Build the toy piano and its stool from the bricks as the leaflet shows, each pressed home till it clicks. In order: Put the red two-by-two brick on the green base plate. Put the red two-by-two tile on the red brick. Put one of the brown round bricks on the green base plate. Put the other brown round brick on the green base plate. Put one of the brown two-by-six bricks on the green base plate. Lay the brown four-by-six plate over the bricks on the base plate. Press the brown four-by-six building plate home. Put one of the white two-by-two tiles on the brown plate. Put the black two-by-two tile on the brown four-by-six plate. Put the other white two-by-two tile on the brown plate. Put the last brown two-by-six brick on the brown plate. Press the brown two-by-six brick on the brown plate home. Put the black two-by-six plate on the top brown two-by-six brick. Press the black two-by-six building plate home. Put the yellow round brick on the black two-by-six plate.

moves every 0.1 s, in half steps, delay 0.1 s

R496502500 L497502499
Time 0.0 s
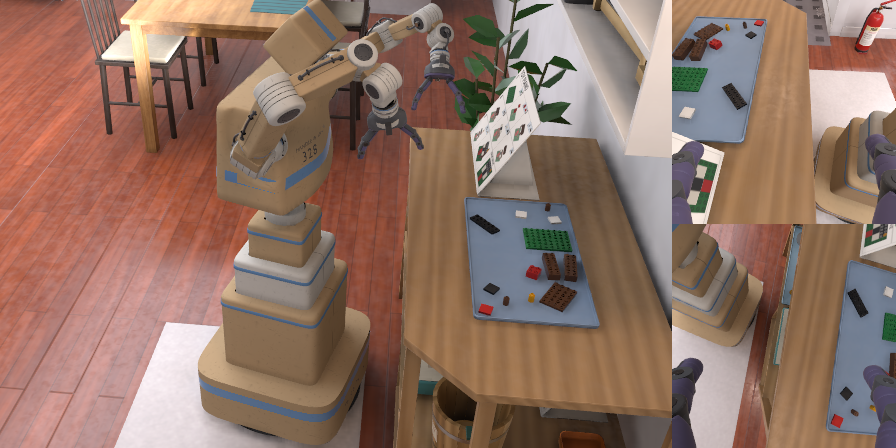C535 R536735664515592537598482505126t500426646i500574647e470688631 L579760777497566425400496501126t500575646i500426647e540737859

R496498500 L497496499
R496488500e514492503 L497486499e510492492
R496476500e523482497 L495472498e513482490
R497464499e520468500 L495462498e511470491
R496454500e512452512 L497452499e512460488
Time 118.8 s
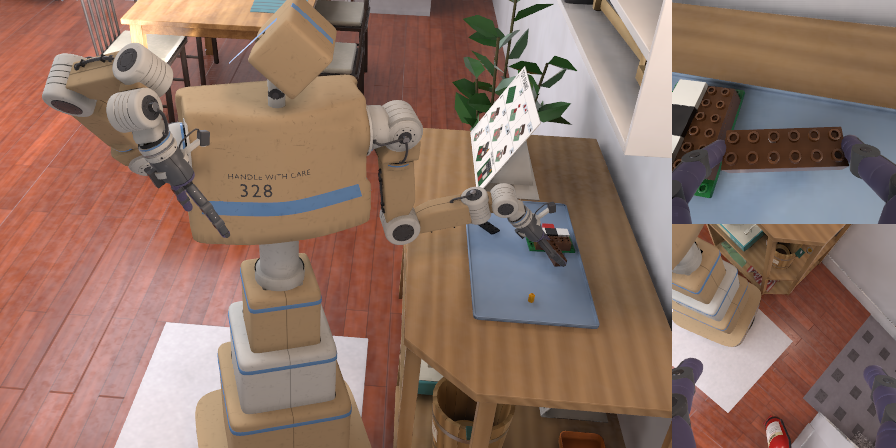C535 R445698531539592508558482420126t500426646i500574647e384653566 L651809665568572513519499402088t500553646i500448647e544782654

L503492518500460502500
L505494518502460502500
L505494520502460502500
L505496520500460502500
L507496520500460500500
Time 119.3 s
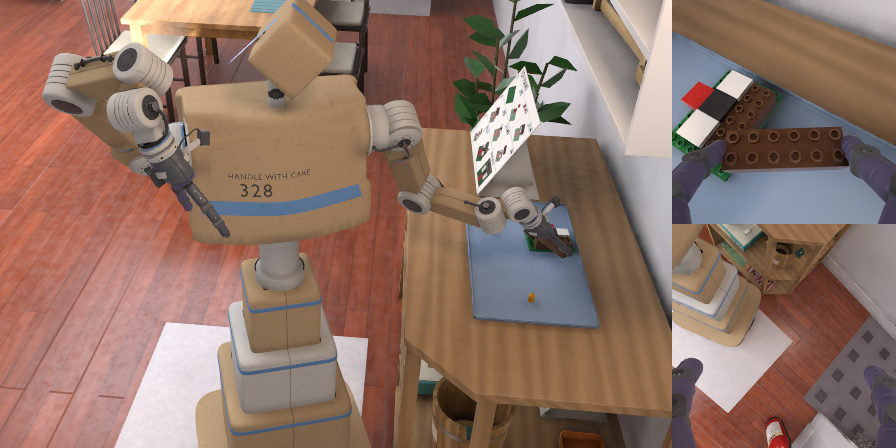C535 R445698531539592508558482420126t500426646i500574647e384653566 L651806670559572536553500415088t500553646i500448647e560772676

L507494520500460500500
L507494520500460502500
L507494520500460502500
L507494520500460502500
L507496520500460500500
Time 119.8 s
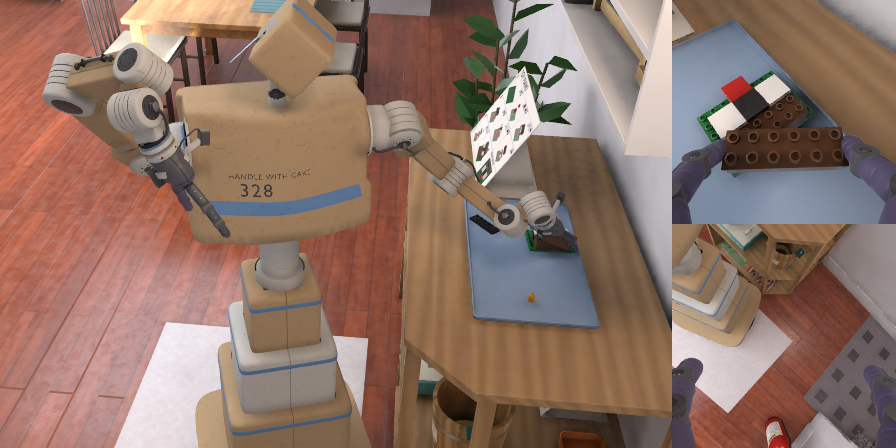C535 R445698531539592508558482420126t500426646i500574647e384653566 L653805675542572555579500439088t500553646i500448647e579760678

L507498520500460500500
L507500520498460500500
L507500520498460502500
L507502518500462502500
L507506518500464500500
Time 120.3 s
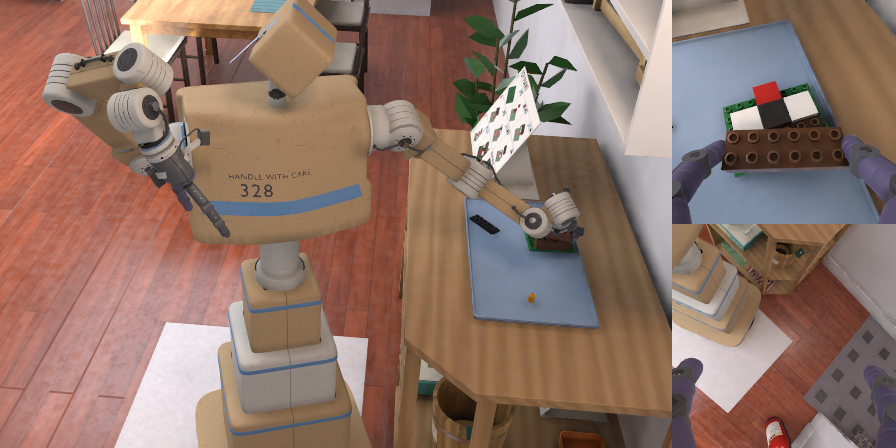C535 R445698531539592508558482420126t500426646i500574647e384653566 L655804681519573566596500472088t500553646i500448647e589757667

L505514516500468500500
L503520514500476500500
L500516508500488498500
L500508502500496498500
hold
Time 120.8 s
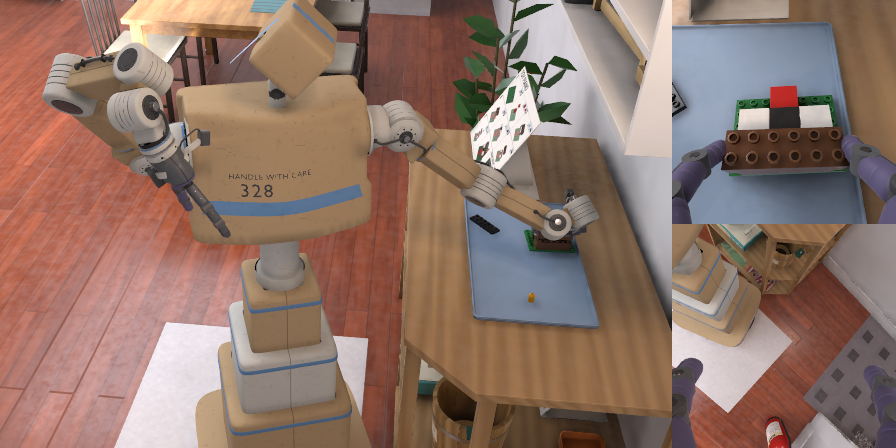C535 R445698531539592508558482420126t500426646i500574647e383653566 L656807684502572569600501497088t500553646i500448647e594755655

hold
L498502502
L498504504
L500506504
L500508504e505498484
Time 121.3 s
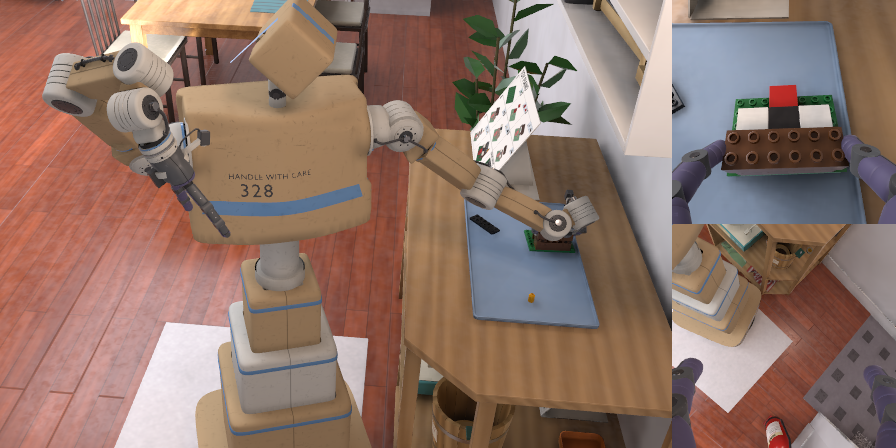C535 R445698531539592508558482420126t500426646i500574647e384653566 L656808685502572569600501497088t500553646i500448647e594755655

L498510502
L498510500
L498510502
L496512502
L496514504
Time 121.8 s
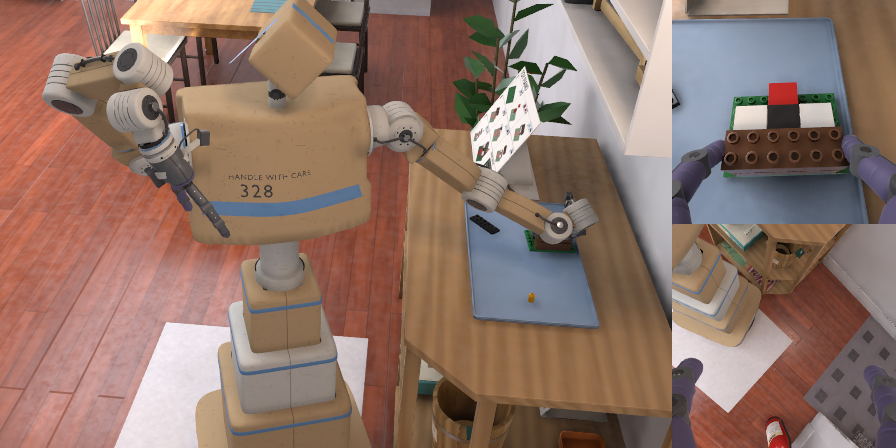C535 R445698531539592508558482420126t500426646i500574647e384653566 L656810685502572569600500497088t500553646i500448647e594756652

L496516504
L500502502500500500500
hold
L500504502
hold
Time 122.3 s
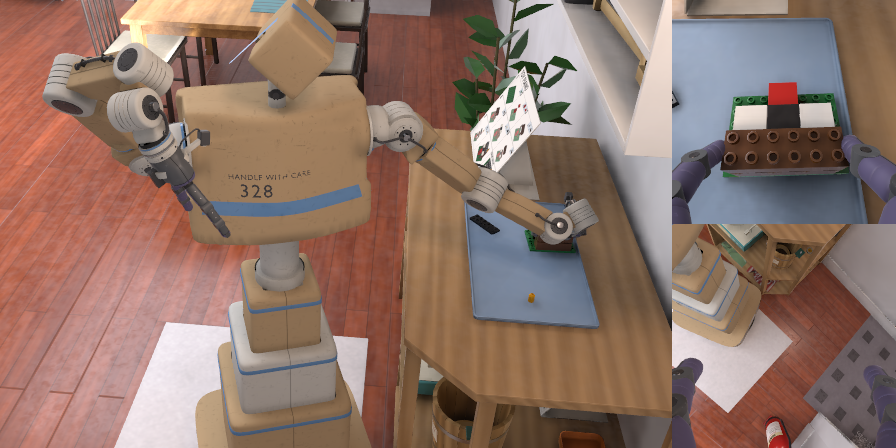C535 R445698531539592508558482420126t500426646i500574647e384653566 L656810685502572569600500497088t500553646i500448647e594756651

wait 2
Lt500469497i500547491
L496502502t500485500i500524499
L498500502500500502500t500501500i500500501
L498500502t500502500i500497500
L498498502t500503500i500496500
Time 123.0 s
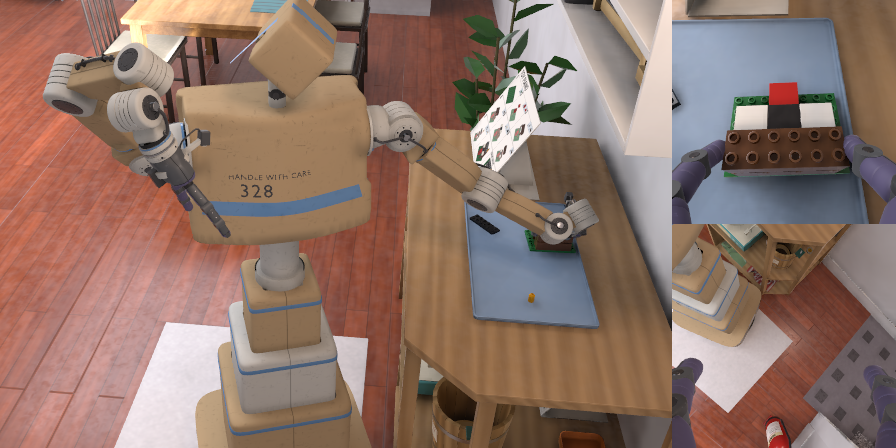C535 R445698531539592508558482420126t500426646i500574647e384653566 L656810685502572569600501497092t500555646i500446647e594756652

L498490502t500509500i500492500
L498480502
L498478500t500503500i500497500e508488502
L498482502t500499500e510488496
L498488502t500498500i500501499
